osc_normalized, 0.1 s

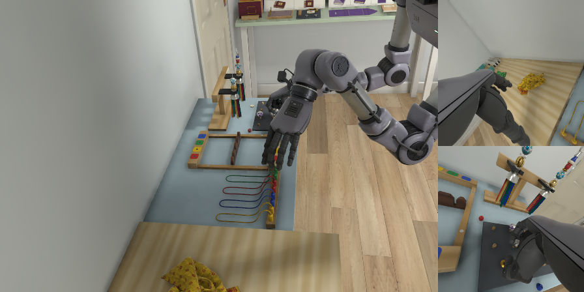R 448 -350 50, 8 7 -99, 69 -72 0, 12, tips 16 27 109, 23 65 110, 5 43 74, -11 40 66, -27 38 60. L 560 266 330, 9 0 -100, -67 -74 -7, 96, tips 15 12 123, 26 -105 124, 5 -106 125, -16 -106 122, -40 -102 103. Base. Camera 711 1066 934, 0 -82 -58, -99 8 -11

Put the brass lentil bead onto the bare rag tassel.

[-0.030, 0.001, 0.002, 0.030, -0.027, -0.170, 0.74, 0.000, 0.000, 0.000, 0.000, 0.000, 0.000, 0.000, 0.000, 0.000, 0.000, 0.000, 0.000, 0.000, 0.000, 0.000, 0.000, 0.000, 0.000, 0.000, 0.000, 0.000, -1.00, 0.000, 0.000, 0.000, 0.000, 0.000, 0.000, 0.000, 0.000, 0.000, 0.000, 0.000, 0.000, 0.000, 0.000, 0.000, 0.000, 0.000, 0.000]
